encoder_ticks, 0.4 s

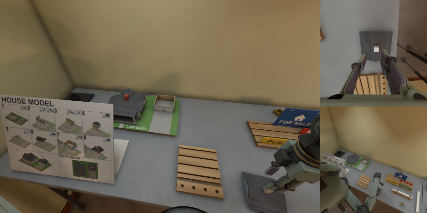R joints 100 104 -79 126 -72 91 107, 533 -213 862, 0 1 -100, -98 -18 0, 38. Torso joints 581. Base. Camera 231 35 1317, 67 31 -67, 42 -91 0
3191,3228,1153,3480,1230,3079,3263,38,581,0,0,2048

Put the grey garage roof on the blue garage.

3210,3215,1131,3486,1205,3070,3244,38,581,0,0,2048
